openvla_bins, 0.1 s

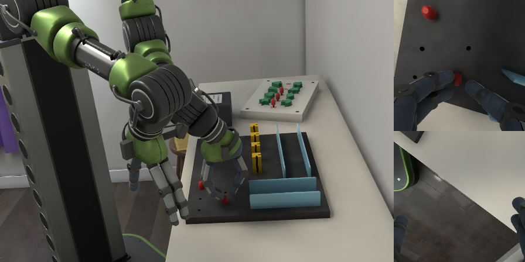R -77 124 893, 10 90 43, 63 28 -73, 126, tips 0 -75 146, 12 74 147, -12 74 147. L 66 137 1117, 11 90 42, 98 -18 13, 14, tips 0 16 146, 12 -15 147, -12 -15 146. Base. Camera 656, -11 -90 -42

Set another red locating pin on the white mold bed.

128 128 128 128 128 128 255 128 128 128 128 128 128 128 128 128 128 132 130 128 128 128 28 128 128 128 128 128 128 128 128 128 128 128 128
